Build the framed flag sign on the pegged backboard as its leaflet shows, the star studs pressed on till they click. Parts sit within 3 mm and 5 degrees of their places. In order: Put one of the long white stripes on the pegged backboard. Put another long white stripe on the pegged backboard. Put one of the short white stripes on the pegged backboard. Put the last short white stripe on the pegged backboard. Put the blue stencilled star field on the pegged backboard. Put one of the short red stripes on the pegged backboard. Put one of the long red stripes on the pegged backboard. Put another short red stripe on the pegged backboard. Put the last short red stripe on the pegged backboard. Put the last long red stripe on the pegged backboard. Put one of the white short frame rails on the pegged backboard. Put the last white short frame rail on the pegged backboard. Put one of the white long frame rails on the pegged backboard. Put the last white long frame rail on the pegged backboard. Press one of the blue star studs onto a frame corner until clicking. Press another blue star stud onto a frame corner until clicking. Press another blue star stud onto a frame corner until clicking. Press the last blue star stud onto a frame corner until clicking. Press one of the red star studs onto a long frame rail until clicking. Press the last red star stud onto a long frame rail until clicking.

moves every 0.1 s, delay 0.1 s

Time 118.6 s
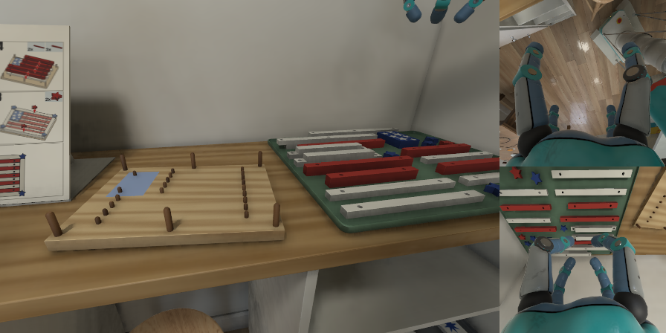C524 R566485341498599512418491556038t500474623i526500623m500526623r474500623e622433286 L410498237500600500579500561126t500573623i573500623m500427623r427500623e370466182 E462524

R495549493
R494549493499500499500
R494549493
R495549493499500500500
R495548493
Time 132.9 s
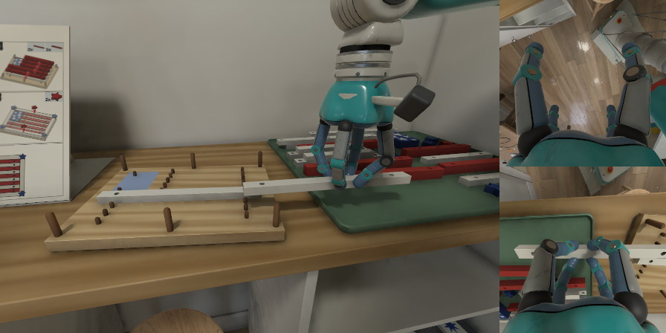C524 R530534317501600493420505560021t500483622i518500622m500517623r483500623e601471327 L410498237500600500579500561126t500573623i573500623m500427623r427500623e370466182 E462524

R446493493502502501500
R446494494502502501500
R447494494501502500500
R448496494501502500500
R450501494501502501500
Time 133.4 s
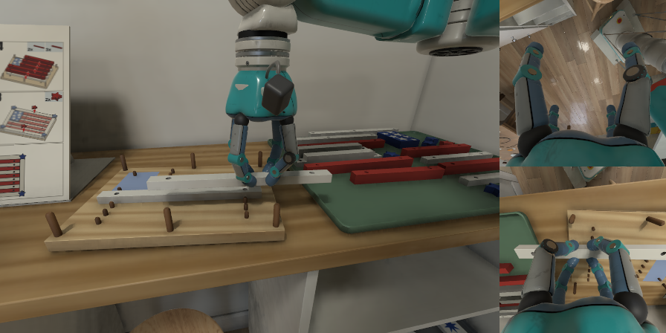C524 R497531314501600496423503564021t500483622i518500622m500517623r483500623e563484339 L410498237500600500579500561126t500573623i573500623m500427623r427500623e370466182 E462524

R459508495m499472481r527500483
R471514496
R485514497
R495510498
R500505500
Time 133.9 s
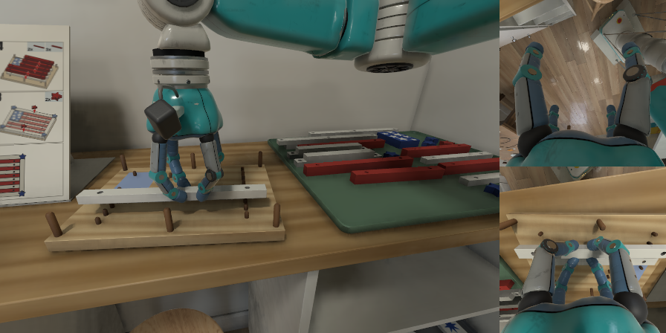C524 R481536312500600497424502565021t500483622i518500622m500517623r483500623e549488337 L410498237500600500579500561126t500573623i573500623m500427623r427500623e370466182 E462524

hold
R500499500501501500500
hold
hold
hold
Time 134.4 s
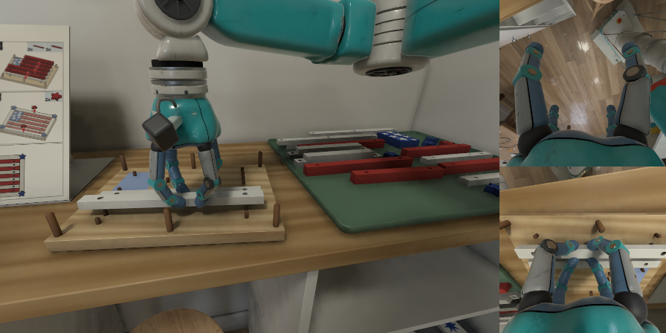C524 R480538312500600498424501565021t500483622i518500622m500517623r483500623e549489337 L410498237500600500579500561126t500573623i573500623m500427623r427500623e370466182 E462524

R501499499499500500500
hold
R501501500i475501484m499471481r527501483
R501503500
R501504499i475501484m499471481r527501483
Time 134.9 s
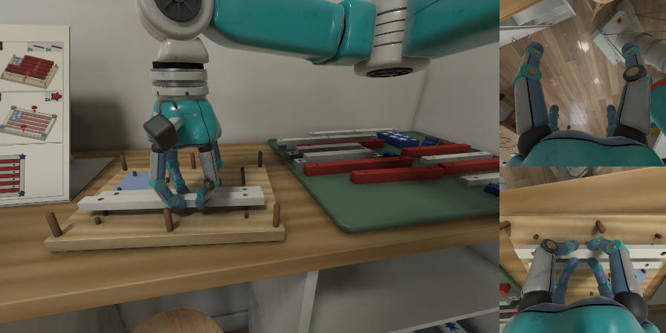C524 R481538312500600497424502565021t500483622i518500622m500517623r483500623e549489337 L410498237500600500579500561126t500573623i573500623m500427623r427500623e370466182 E462524

R501504499i475501484m499471481r527501483
R501504499i475501484m499471481r527501483
R500504500i475501484m499471481r527501483
Ri475501484m499471481r527501483
Rm499471480r527501483
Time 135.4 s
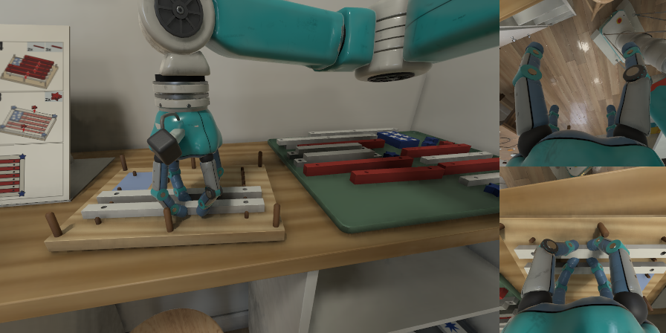C524 R481541312500600497424502565021t500483622i518500622m500517623r483500622e550491337 L410498237500600500579500561126t500573623i573500623m500427623r427500623e370466182 E462524

Ri475501483m499471480r527501483
Ri475501483m499471480r527501483
Ri475501484m498471481r527501484
Ri475501484m498471481r527501484
Ri475501484m498471481r527501484
Ri475501484m498471481r527501484
R501499499t500510495i485501492m499483491r516501492
Rt500501500i498500500m500498500r502500500
Rt500499500i501500500m500501500r499500500
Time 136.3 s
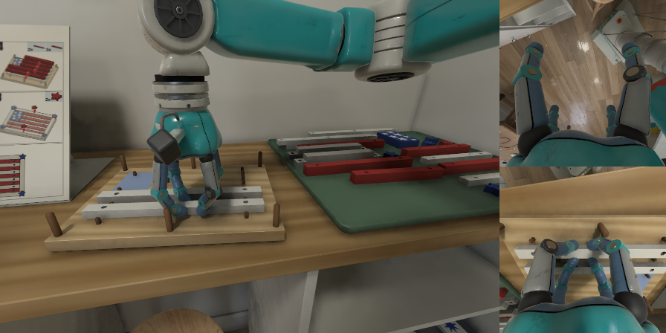C524 R481541312500600497424502565021t500483622i518500622m500517623r483500623e549491337 L410498237500600500579500561126t500573623i573500623m500427623r427500623e370466182 E462524

Rt500498500i502500500m500503500r497500500
Rt500497499i503500499m500503499r497500499
hold
Rt500498500i503500500m500502500r498500500
Rt500499500i502500500
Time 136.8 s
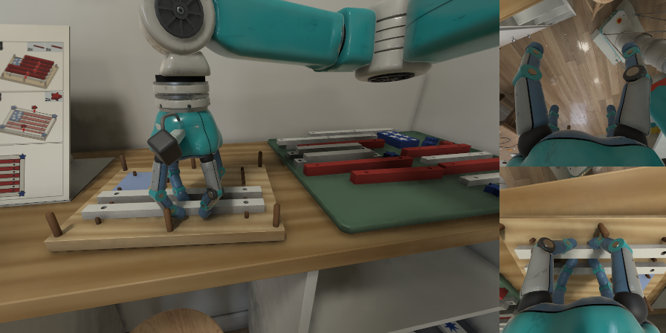C524 R481541312500600497424502565030t500478622i522500622m500521623r479500622e550491337 L410498237500600500579500561126t500573623i573500623m500427623r427500623e370466182 E462524

R500494500
R500487499
R506482500i500500501m500502500r499500500
R518483504500499500500r498500500
R531487507t500497501i502500501m500504500r497500500
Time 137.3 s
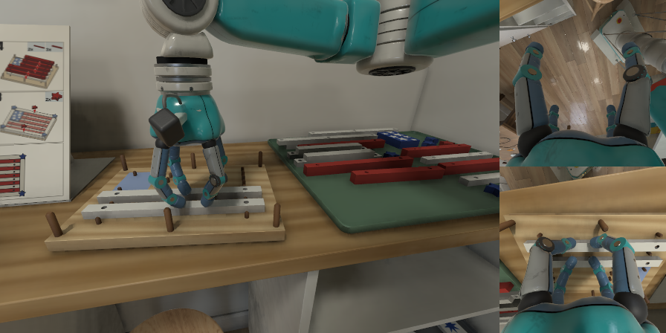C524 R483536313500600497424502565032t500478622i523500622m500523623r478500623e550489337 L410498237500600500579500561126t500573623i573500623m500427623r427500623e370466182 E462524

R542492510m500503500r497500500
R549496512500499500500
R551498512501499500500
R551499512501499500500i501500500
R551499512
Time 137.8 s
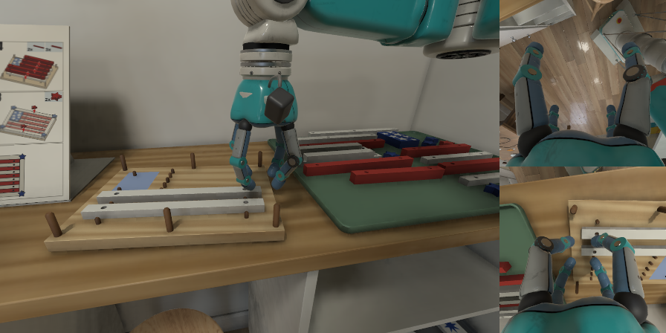C524 R507534319500600498423501564038t500475623i525500623m500526623r475500623e575483337 L410498237500600500579500561126t500573623i573500623m500427623r427500623e370466182 E462524

R551499512500499499500
R552500513500498499500
R551500513501498500500
R551499512
R551499512501499500500
